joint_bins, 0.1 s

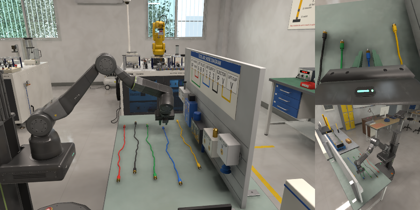R joints -9 57 54 42 69 -98, 698 189 43, 0 63 -77, 100 1 0, 28. Torso joints 394. Base. Camera 546 -1083 570, 9 95 -31, 100 -9 0

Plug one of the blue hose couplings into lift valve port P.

128 130 128 129 126 126 65 128 128 128 128
